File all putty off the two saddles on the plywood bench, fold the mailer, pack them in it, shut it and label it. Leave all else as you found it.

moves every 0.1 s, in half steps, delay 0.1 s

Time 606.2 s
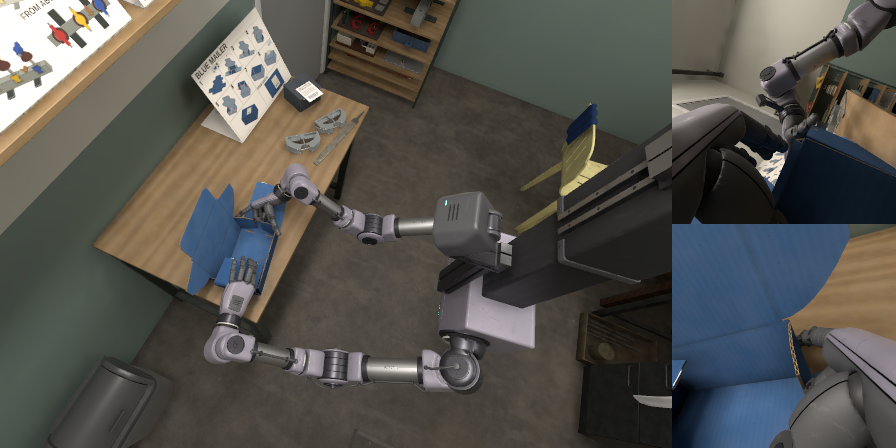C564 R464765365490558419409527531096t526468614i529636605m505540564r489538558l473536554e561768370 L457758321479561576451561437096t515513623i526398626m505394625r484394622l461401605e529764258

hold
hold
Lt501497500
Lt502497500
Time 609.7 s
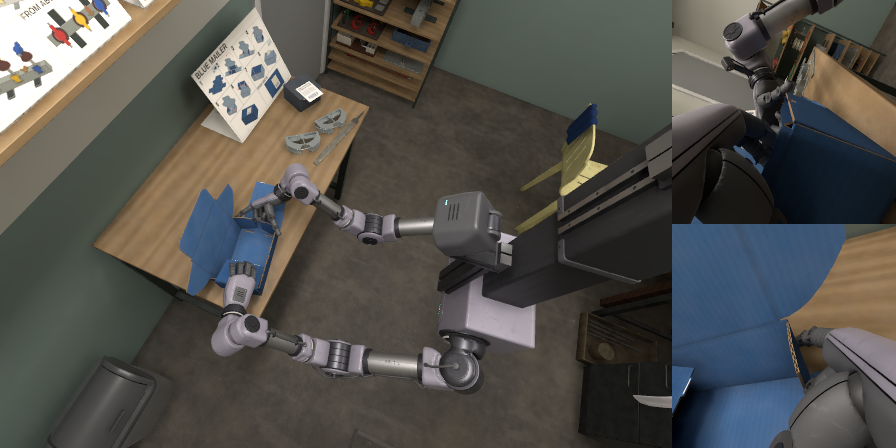C564 R464765365490558419409527531096t526468614i529636605m505540564r489538558l473536554e561768370 L455763321465578551461537416071t515496625i525408624m505411625r486416622l464416609e531767265

Rt493500500m500500499 L496512501477486506500t500497500i499508501m500502500r500502500l500501500
L496508501479488506500l500502500
Rt494502501 L498506501486492502500m500502500
Lt500498500i500504500m500503500r500502500l501502500
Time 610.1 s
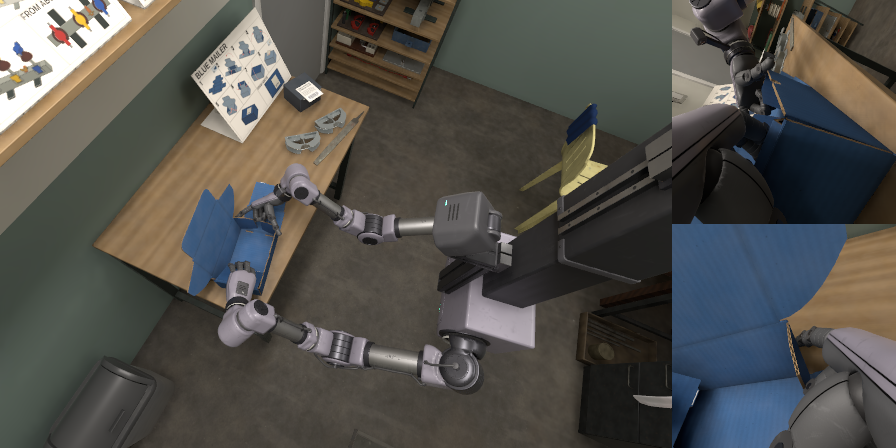C564 R464765365490558420409527531096t526467613i529635605m505540564r489538558l473536554e561768370 L453766320458584535468522408064t515494625i524417626m505413625r486418622l465418609e532768271

Rt494505503 Lt500498500i500504500r500503500l500502500
Lt500497500m500503500l501503500
Li500504500m500502500r500503500
Lt500497500i500504500m500502500l500502500
R502500499500500500500 Li500505500m500502500r500503500l500502500
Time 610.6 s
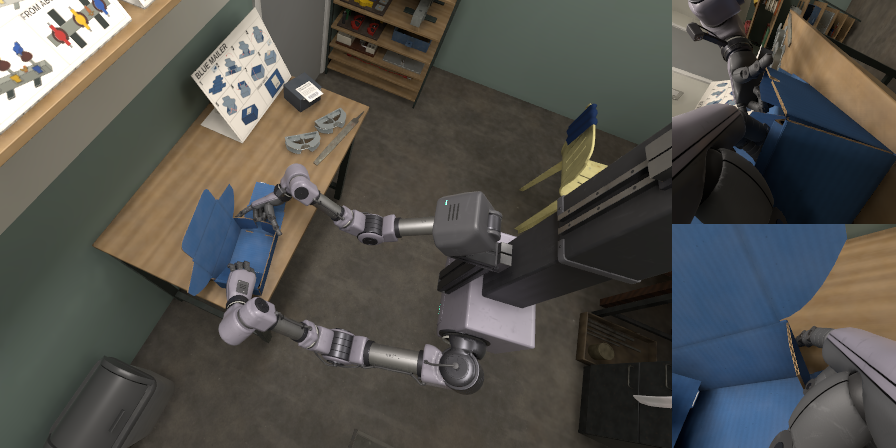C564 R464765365489559420409526531096t526466612i529635605m505540563r489538558l473536554e561768370 L453766320458584533469521407058t515491625i524419626m505416625r486421622l465421609e532768272

Lt500497499i500505499m500502499l500502500
R500504500t495502501 Lt500497499i500505499m500503500r500503500l501503500
Rt496503502 Lt500496499i500505499m500504500r500504500l501504500
Rt497505504 Lt500496499i499506499m500505500r500505500l501505500
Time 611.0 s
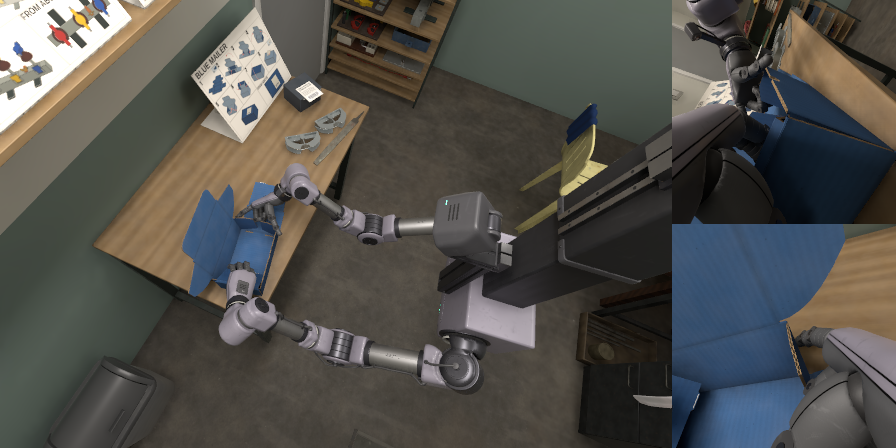C564 R465765364490558420409527531096t523467613i529635605m505540563r489538558l473536554e561768370 L453766320458584533469521407051t515487625i523423625m505419625r487424622l466424609e532768272

Rt497506504m500500501 Lt500495500i499507500m500505500r500505500l501505500
Lt500497500m500504500r500504500l501504500
Rt496501500 Lm500503500r500503500l501503500
L501498502m500503500r500503500l501503500
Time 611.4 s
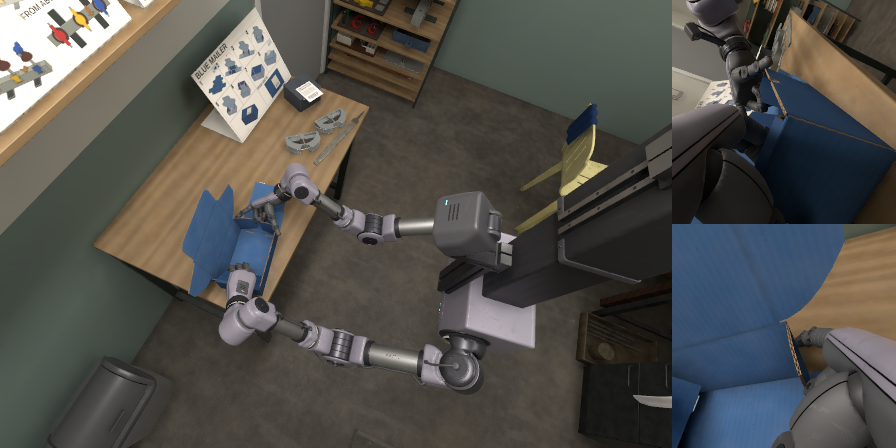C564 R465765365490558419409527531096t524470615i529635605m505540564r489538558l473536554e561768370 L453766320458584533469521407043t515485624i523428625m505425625r487430622l467430609e532768272

Lr500503500l501503500
Lt499499500
Rt496501501
Rt496503502m500500499
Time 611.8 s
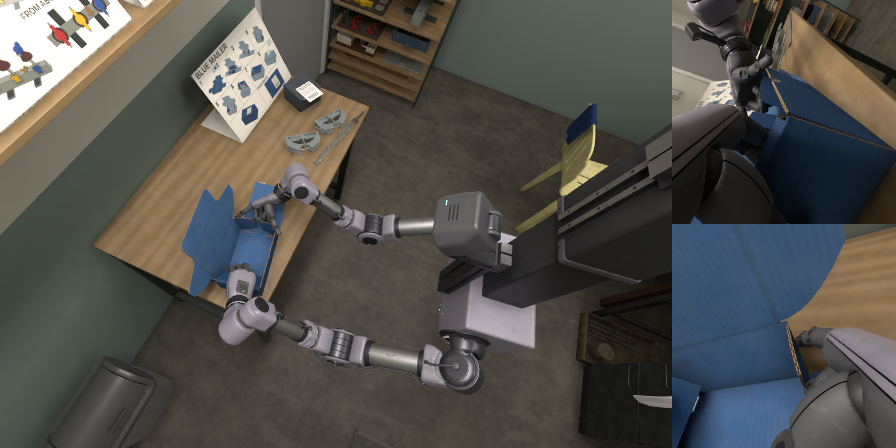C564 R465765365490558419409527531096t524468614i529635605m505540564r489538558l473536554e561768370 L453766320458584533469521407042t515485624i523429625m505428625r488434622l468433609e532767273

Rt497505503
Rt497507504 Lt500499500
Rt497506504 L500502500496498501500t500496499i500502500
L497506497488494503500t500490499i500504500m500502500
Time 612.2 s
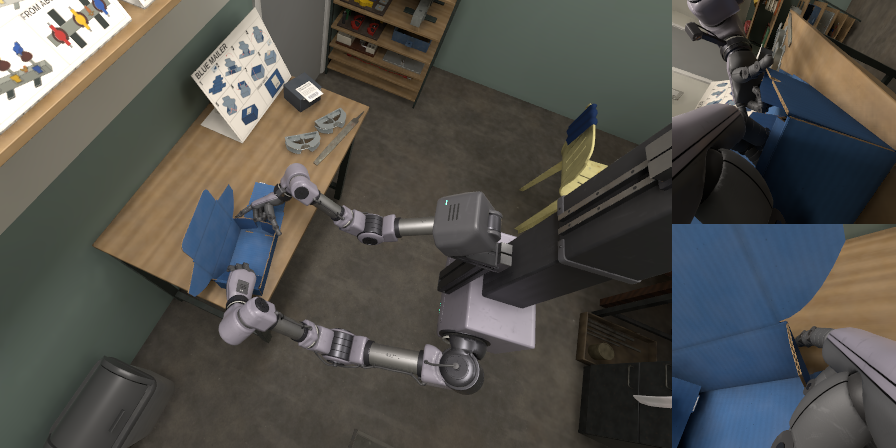C564 R465765364490558420409527531096t523469614i529635605m505540563r489538558l473536554e561768370 L453766320458584533469521407042t515485625i523429625m505428625r488434622l468433609e532767273

L496508495481490505500t500490499
L496508493476486505500t500493500i500505500m500503500
L496508495478488504500i500506499r500503500l501503500
L496508495488492503500i499507499m500502500
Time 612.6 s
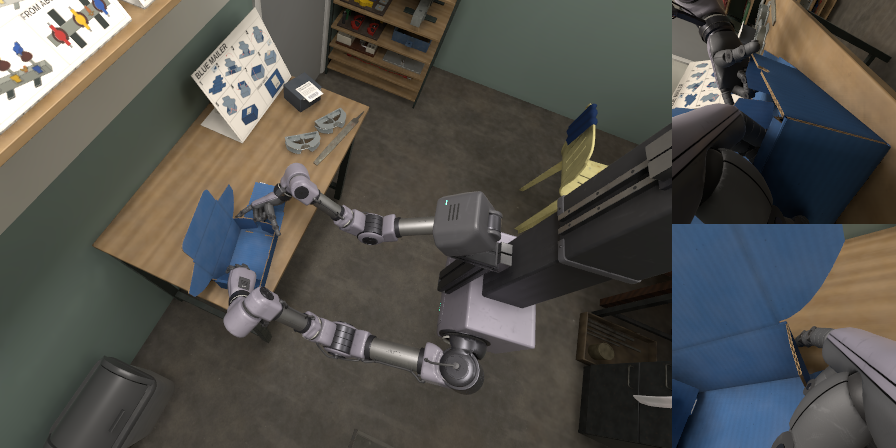C564 R465765365490558419409527531096t524471616i529635605m505540563r489538558l473536554e561768370 L452767319453586518476507403032t515478624i523430626m505430625r488434622l468433609e534767278

Rt496496498m500500501 Lt500496499i499507498
Rt496497498 Lt500494499m500501500
Li500507499
L499506496498500499500
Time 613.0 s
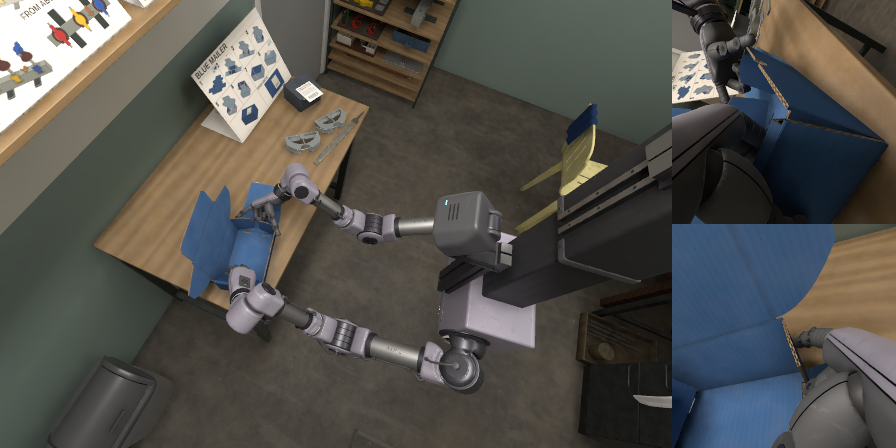C564 R465765365490558419409527531096t523471615i529634606m505540564r489538558l473536554e561768370 L452767319451586514478504402031t515477624i522431625m505432625r488437622l468436609e534767280

Rt496499499 L497508490494498500500
L496510487492498502500
L499510490t500496499
Rt498501501
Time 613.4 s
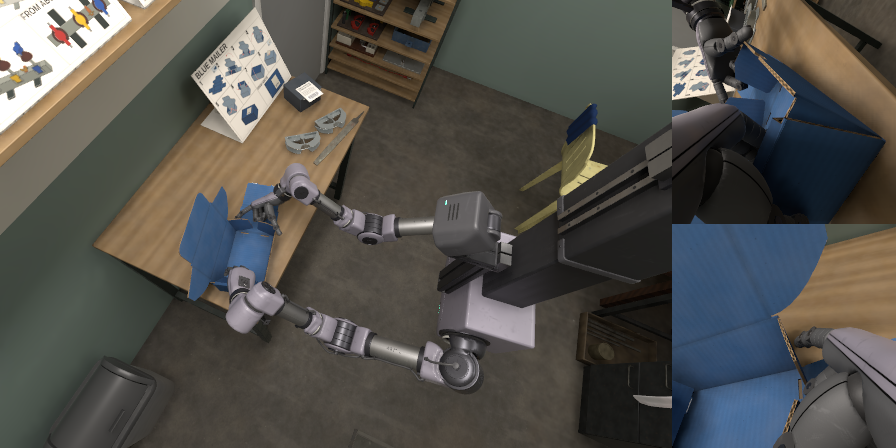C564 R464765365490558420409527531096t522467613i529634606m505540564r489538558l473536554e561768370 L452767318451586511479501402030t515476624i522431626m505432625r488437622l468436609e534767280

Rt498502502 Lt500497499
Rt498503502 L500510494
L500512494
Rt497498499 L500516494
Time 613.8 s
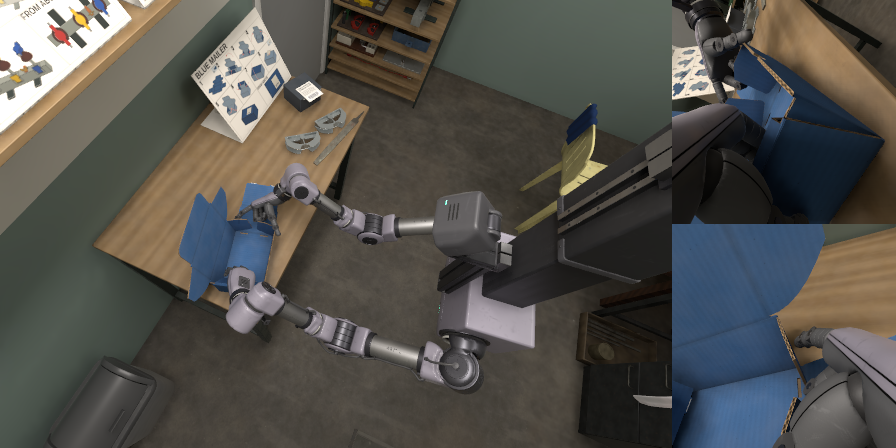C564 R464765365490558420409527531096t523471616i529634606m505540564r489538558l473536554e561768370 L451767317451586511480501402030t515477624i522431626m505432625r488437622l468436609e534767280

L500522494
Rt497500500 L500528494
Rt497499499 L502530493
hold
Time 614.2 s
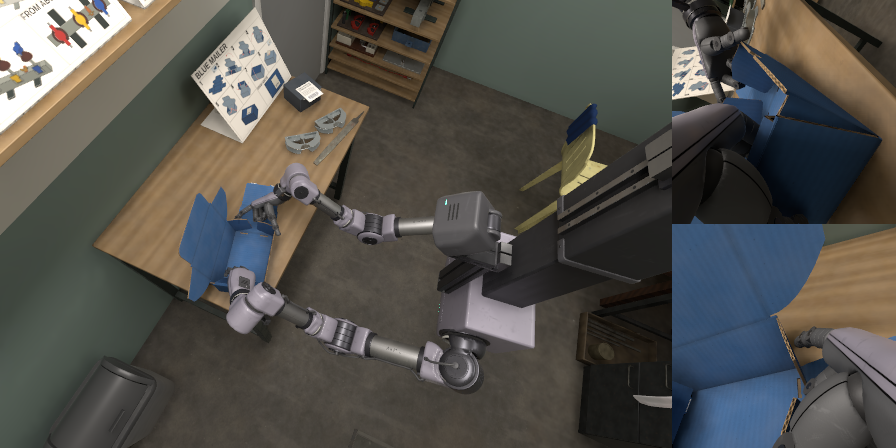C564 R464765365490558420409527531096t523471616i529634606m505540564r489538558l473536554e561768370 L451769318450586511479501402031t515477623i522431626m505432625r488437622l468436609e535768280

L502522493t501495500
Rt498502501
hold
Lt502489497i499511497m500502499
L502518493t503475492i499518495m500506498
Lt504464486i498524492m500509497
hold
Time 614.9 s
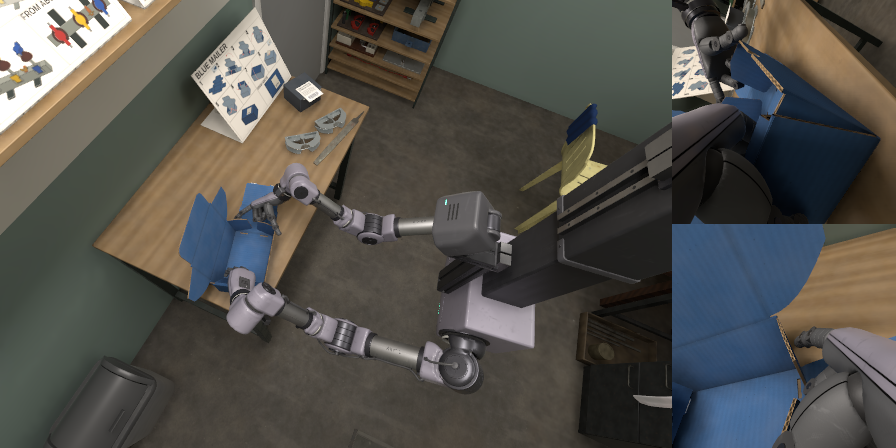C564 R464765365490558420409527531096t522469614i529634606m505540564r489538558l473536554e561768370 L451769318450586511480501402028t515476623i522431625m505434624r488437622l468436609e535768280

Lt504464485i498527491m500510497r500502500l500502500
Lr500503500
hold
Ll500501500
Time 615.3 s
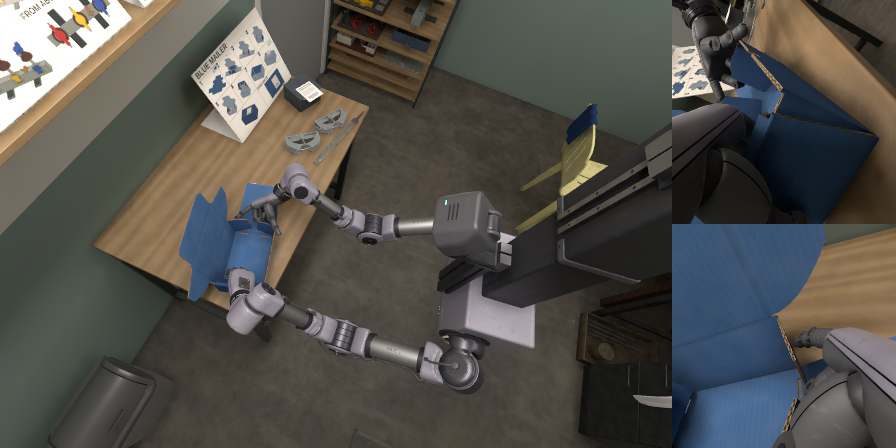C564 R464765365490558420409527531096t522469614i529634606m505540564r489538558l473536554e561768370 L451769317450586511480501402026t514474623i522431625m505435624r488439622l469438609e535768280

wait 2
R504498507499500502500
R506490515495498505500
R508476527487494514500
R509464531481490522500t499500500
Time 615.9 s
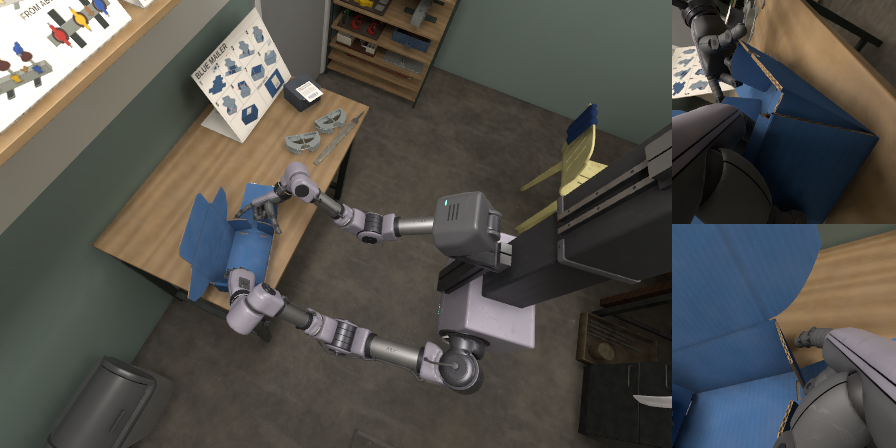C564 R465763366489557419408525530096t521470615i529634606m505540564r489538558l473536554e561768372 L451769317450586511480501402026t514474623i522431625m505435625r488439622l469439609e535768280

R507466525480490524500t499498499
R503476512481490522500
R498482501481490520500
R495486495482492517500
